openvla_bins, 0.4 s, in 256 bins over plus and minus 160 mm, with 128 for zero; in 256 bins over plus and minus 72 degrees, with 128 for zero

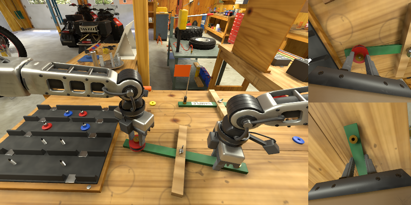R 195 185 412, 0 79 61, -23 60 -77, 30. L -58 122 440, 0 79 61, 85 32 -42, 34. Base. Camera 412, 0 -79 -61

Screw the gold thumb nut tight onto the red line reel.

128 128 128 128 128 128 59 128 128 128 128 57 73 78 128 128 128
